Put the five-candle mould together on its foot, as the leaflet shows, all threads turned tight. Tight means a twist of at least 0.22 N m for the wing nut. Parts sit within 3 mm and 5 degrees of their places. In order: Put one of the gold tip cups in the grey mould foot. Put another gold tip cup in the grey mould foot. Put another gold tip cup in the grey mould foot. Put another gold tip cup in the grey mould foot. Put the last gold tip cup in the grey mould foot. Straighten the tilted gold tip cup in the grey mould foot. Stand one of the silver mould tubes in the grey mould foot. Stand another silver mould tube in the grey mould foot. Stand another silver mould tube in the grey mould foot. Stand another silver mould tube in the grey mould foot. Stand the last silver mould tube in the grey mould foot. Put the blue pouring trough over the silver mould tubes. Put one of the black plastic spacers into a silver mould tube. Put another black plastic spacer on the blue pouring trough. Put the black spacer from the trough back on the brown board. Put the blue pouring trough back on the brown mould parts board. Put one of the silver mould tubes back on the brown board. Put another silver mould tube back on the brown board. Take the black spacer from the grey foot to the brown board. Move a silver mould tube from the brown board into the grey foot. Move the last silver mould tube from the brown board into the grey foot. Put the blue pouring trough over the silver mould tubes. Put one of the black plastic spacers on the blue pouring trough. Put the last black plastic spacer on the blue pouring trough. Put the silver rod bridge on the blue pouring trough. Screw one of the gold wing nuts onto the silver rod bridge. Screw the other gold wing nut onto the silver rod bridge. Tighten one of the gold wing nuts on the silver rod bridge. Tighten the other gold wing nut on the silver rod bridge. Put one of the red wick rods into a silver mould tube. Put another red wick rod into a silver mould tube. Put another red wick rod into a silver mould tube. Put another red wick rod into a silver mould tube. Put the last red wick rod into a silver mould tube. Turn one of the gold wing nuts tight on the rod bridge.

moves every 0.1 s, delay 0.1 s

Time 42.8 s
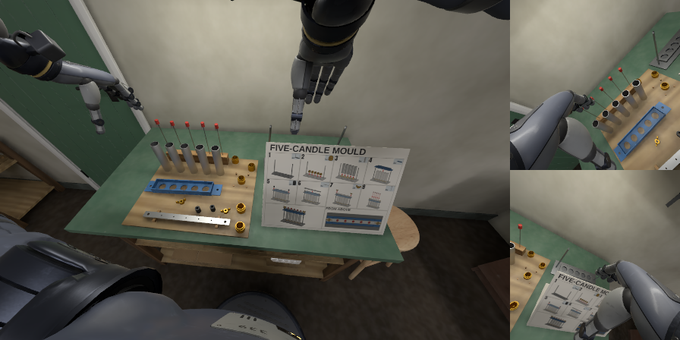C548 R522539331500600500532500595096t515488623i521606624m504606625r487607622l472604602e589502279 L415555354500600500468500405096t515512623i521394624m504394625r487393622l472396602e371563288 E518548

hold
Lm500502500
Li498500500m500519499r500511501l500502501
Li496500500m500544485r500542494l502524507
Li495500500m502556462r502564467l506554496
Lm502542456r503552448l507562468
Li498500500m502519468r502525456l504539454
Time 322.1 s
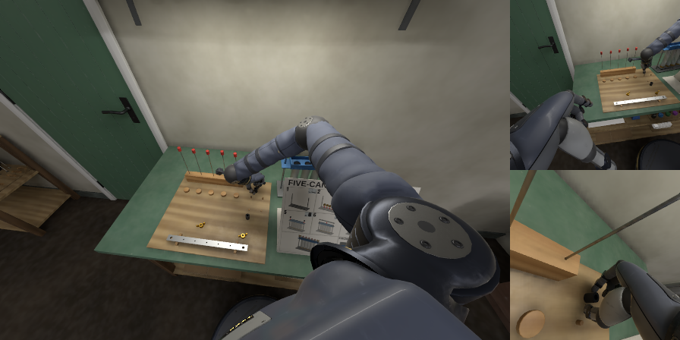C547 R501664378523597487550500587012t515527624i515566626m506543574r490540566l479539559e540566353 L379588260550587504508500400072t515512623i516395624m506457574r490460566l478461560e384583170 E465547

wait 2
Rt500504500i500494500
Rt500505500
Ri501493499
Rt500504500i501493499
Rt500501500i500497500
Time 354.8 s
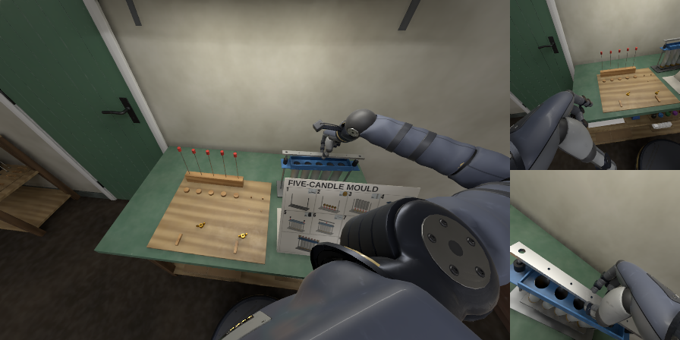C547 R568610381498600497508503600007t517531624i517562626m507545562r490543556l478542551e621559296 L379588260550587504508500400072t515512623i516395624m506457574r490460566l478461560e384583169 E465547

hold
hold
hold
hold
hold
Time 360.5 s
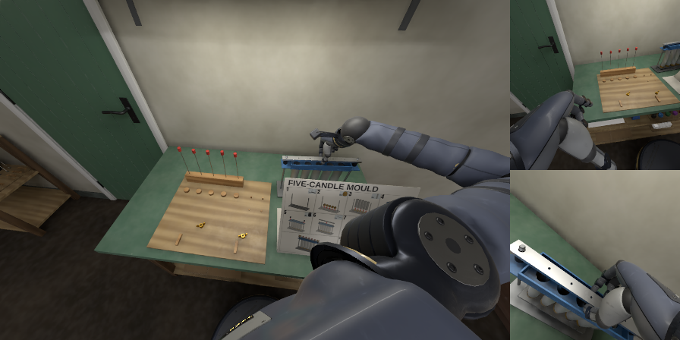C547 R569614381502600497504503600013t516527624i516567626m507544567r490541561l479540555e621558297 L379588260550587504508500400072t515512623i516395624m506457574r490460566l478461560e384583169 E465547

R484482495r500500502e497503507
R471489491500499500500m500500502r500500502l500500502
R459495487500497500500r500500502
R452502484500494500500r500500502l500500502
R450506484500493500500m500500502r500500502
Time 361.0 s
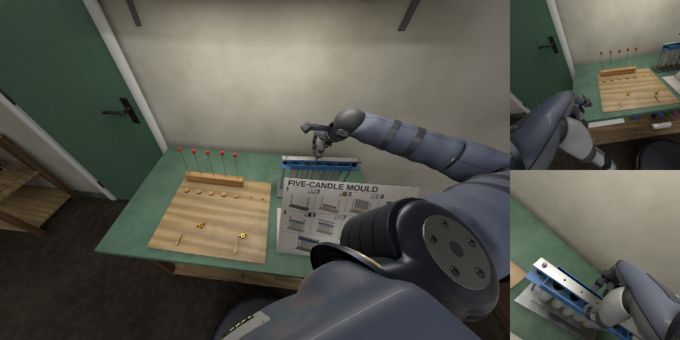C547 R557607377502600497502503600014t515527624i515567626m506544572r490541564l478540557e619558303 L379588260550587504508500400072t515512623i516395624m506457574r490460566l478461560e384583170 E465547

R450509484500492501500
R451511483500492501500r500499501l501500501
R451514481500492501500m500500501
R452515481500493501500
R453517480500493500500l500499501
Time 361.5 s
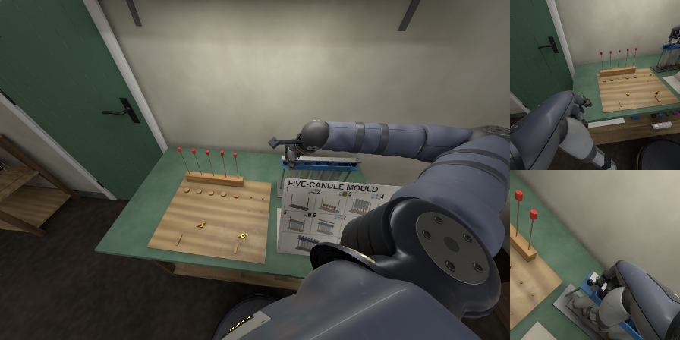C547 R530612368502600498488502599014t515527624i515567626m506544574r490540566l479540559e609552321 L379588260550587504508500400072t515512623i516395624m506457574r490460566l478461560e384583169 E465547

R455519479500492500500
R457521477500492501500e462497533 Le499500500
R459522475500492501500e459500532
R463524472501492501500e457504528
R466527469500492501500
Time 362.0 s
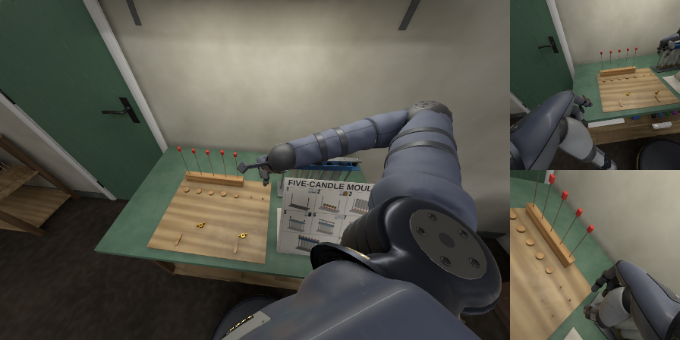C547 R506622357502600499475502597014t515527624i515567626m506544574r490540566l478539560e590550339 L379588260550587504508500400072t515512623i516395624m506457574r490460566l478461560e384583169 E465547

R470530468500493501500
R475532467500493501500
R481534465500492501500e463523511
R486535464500492500500e464524508
R490537464501492500500e467529504
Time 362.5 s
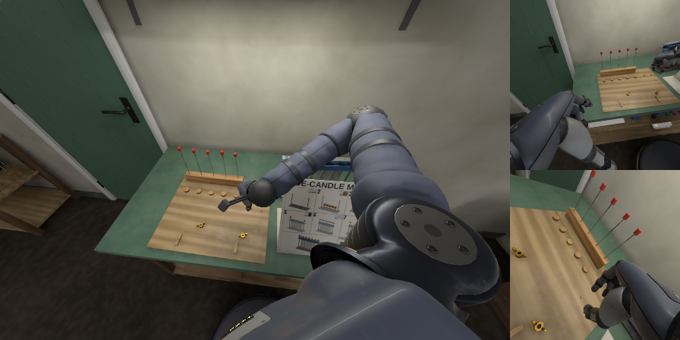C547 R491638340501600499461501592014t515527624i515567626m506544574r490540566l478539560e568559350 L379587260550587504508500400072t515512623i516395624m506457574r490460566l478461560e384583169 E465547

R494539466501493501500e474534499
R499538472500494501500e482530497
R501534481500496501500e489526495
R501529490500498500500e498523494
R501525496e504522492
